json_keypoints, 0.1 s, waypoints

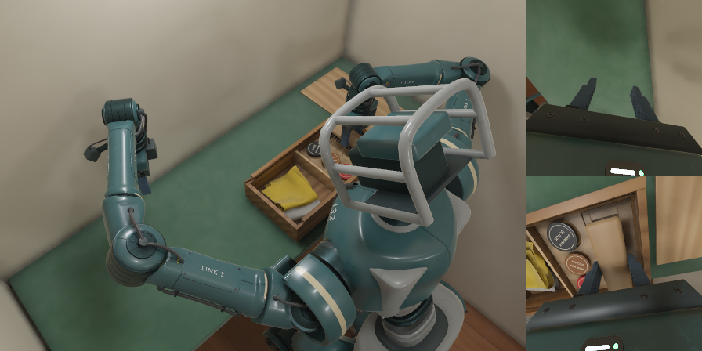R 311 -262 88, 0 2 -100, -3 -100 -2, 45. L 523 261 183, 0 1 -100, 86 -51 0, 61. Base. Camera -132 481 1013, 45 -41 -80, -69 -72 -2
{"right": {"points": [310.3, -264.0, 207.9, 311.9, -229.5, 88.4, 309.9, -294.6, 87.4]}, "left": {"points": [522.4, 259.2, 303.3, 557.8, 240.0, 183.2, 487.9, 281.1, 183.5]}, "base": [0.0, 0.0, 0.000]}

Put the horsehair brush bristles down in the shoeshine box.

{"right": {"points": [310.7, -263.0, 197.9, 311.6, -233.3, 78.4, 310.5, -288.7, 77.4]}, "left": {"points": [522.9, 259.9, 302.9, 557.9, 240.1, 182.8, 488.2, 281.5, 183.1]}, "base": [-0.5, -0.2, 0.000]}
